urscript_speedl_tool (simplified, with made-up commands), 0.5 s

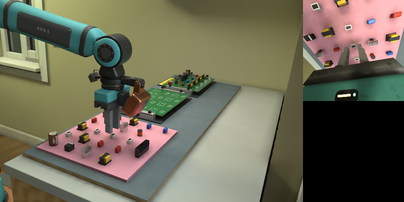R -96 352 754, 0 100 1, 46 0 89, 27. Camera 409, 2 33 94, 100 -5 0

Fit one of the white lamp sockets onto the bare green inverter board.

speedl(in_tool([0.001, 0.000, 0.029, 0.00, 0.00, 0.00]), a=5)
rq_move(193)
